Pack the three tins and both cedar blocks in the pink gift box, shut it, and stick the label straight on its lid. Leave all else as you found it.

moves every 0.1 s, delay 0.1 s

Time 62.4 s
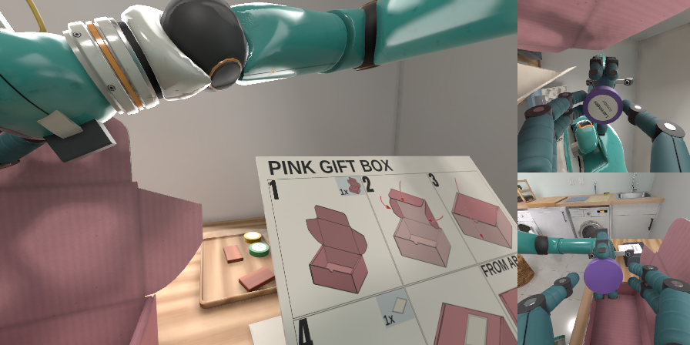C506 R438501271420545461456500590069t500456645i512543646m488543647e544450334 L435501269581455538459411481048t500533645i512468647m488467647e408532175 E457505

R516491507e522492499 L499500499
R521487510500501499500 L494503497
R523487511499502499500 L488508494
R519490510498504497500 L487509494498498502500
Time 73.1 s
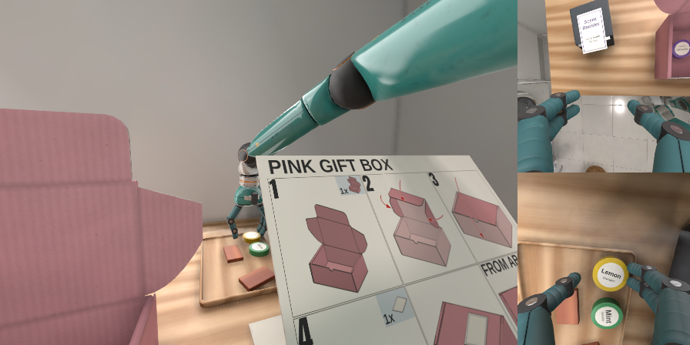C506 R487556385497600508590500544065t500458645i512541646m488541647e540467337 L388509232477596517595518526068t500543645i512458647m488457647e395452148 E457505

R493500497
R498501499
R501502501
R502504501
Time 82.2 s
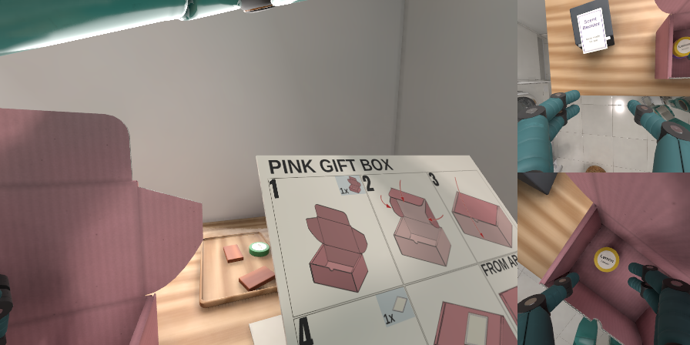C506 R433534274477597507551506586070t500456646i512543647m488543647e499440308 L388509232477596517595518526068t500543645i512458647m488457647e395451148 E457505

R534464500501495502500e535467509
R537466504501494500500e538473511
R539466507501494500500e543476512
R539467512502494499500
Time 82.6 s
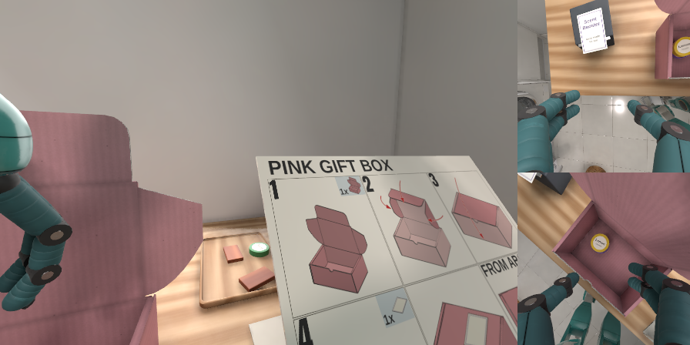C506 R449519276473596507544506590070t500456646i512543647m488543647e517427313 L388509232477596517595518526068t500543645i512458647m488457647e395451148 E457505

R538467517502494499500
R536470524503495498500
R534474530504496498500
R530477536504497498500e549500509
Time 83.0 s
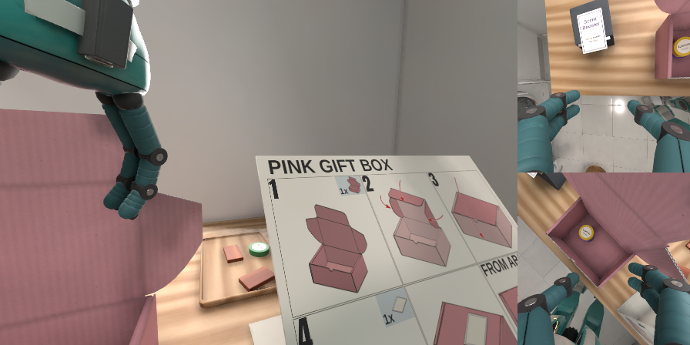C506 R465505286474596509537501593070t500456646i512543647m488543647e539423319 L388509232477596517595518526068t500543645i512458647m488457647e395451148 E457505

R527480541504497497500e546503507
R525484544504497497500e542506505
R523489545504497497500
R522494547505496496500
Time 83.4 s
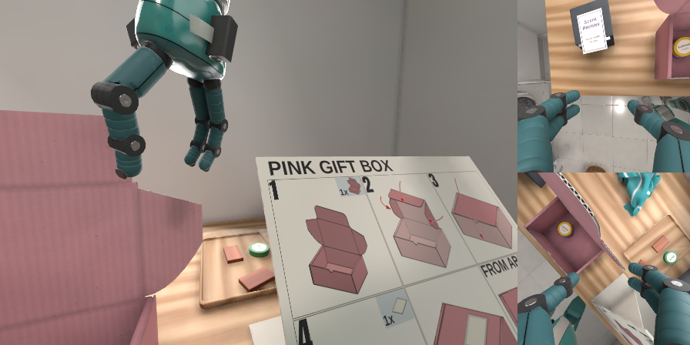C506 R476498305477596513532495594070t500456646i512543647m488543647e559426322 L388509232477596516595518525068t500543645i512458647m488457647e395451148 E457505

R521497549506494496500
R519506549506492496500
R516512548506491497500e519514504
R514520546505491496500e514512504
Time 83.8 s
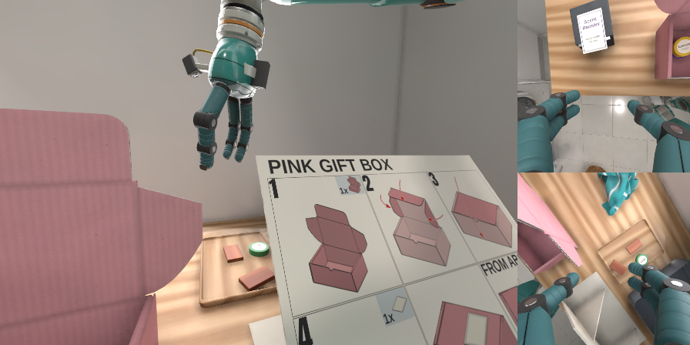C506 R485500327480596519521485597070t500456646i512543647m488543647e570433325 L388509232477596517595518526068t500543645i512458647m488457647e395451148 E457505

R513526544505491496500e509513505
R513533540503491496500e505515506
R512537536502491496500e502514507
R511540532501492497500
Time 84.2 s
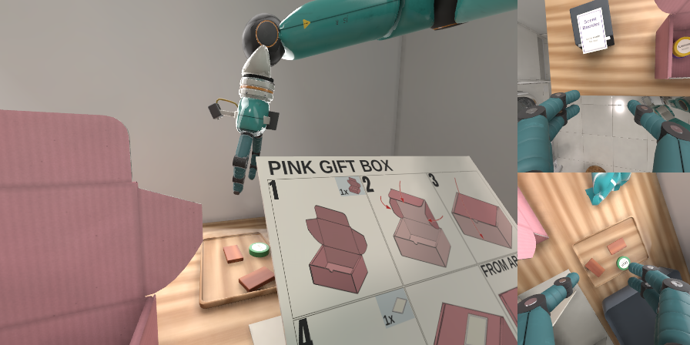C506 R490514345484597520506480598070t500456646i512543647m488543647e572439328 L388510231477596516595518525068t500543645i512458647m488457647e395451148 E457505

R510540530501492497500
R510545529500492496500
R509544528500493497500
R509541527500493497500
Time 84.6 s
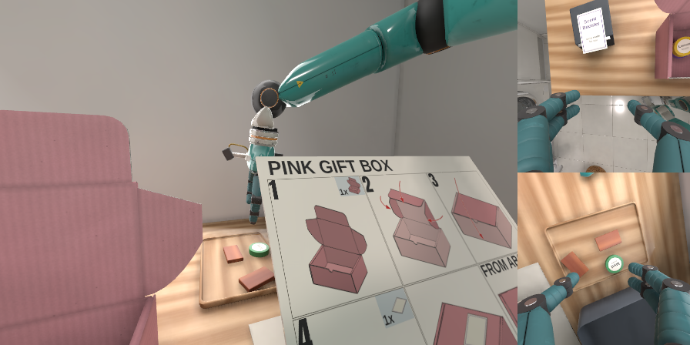C506 R494533358487597518493481598070t500456646i512543647m488543647e569447331 L388509232477596517595518526068t500543645i512458647m488457647e395451148 E457505

R509537525500494497500e488513507
R506528518500496498500
R504519512500497499500
R502509506
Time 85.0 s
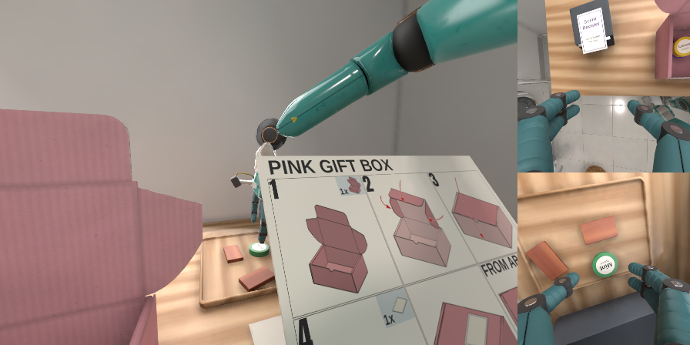C506 R497546367489598517485482597070t500456646i512543647m488543647e565452334 L388509232477596517595518526068t500543645i512458647m488457647e395451148 E457505

hold
hold
R499504502497500498500
R498508505494500497500
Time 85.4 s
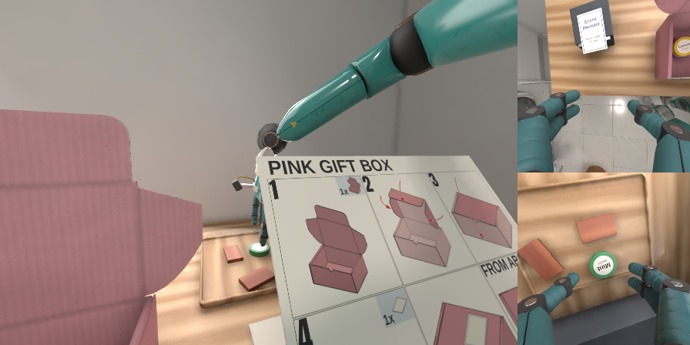C506 R497547367490598515485483597070t500456646i512543647m488543647e563453334 L388509232477596517595518526068t500543645i512458647m488457647e395451148 E457505

R497511506491500497500
R497512506490500497500 L500500500
R498516505491499497500
R499518503494499498500
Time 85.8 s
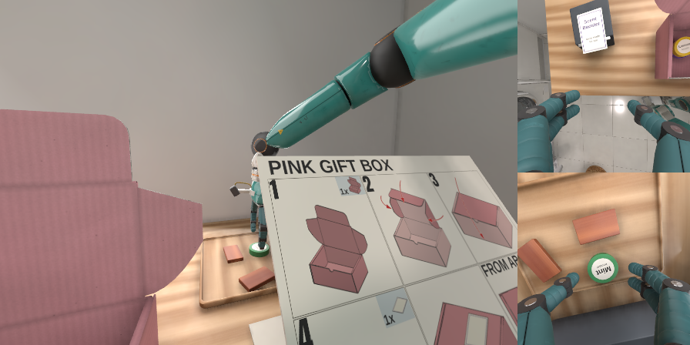C506 R496553369495600501484498599070t500456646i512543647m488543647e556459336 L388509231477596517595518526068t500543645i512458647m488457647e395451148 E457505

R500517501498500499500
R500514500
R500510500
R500507500
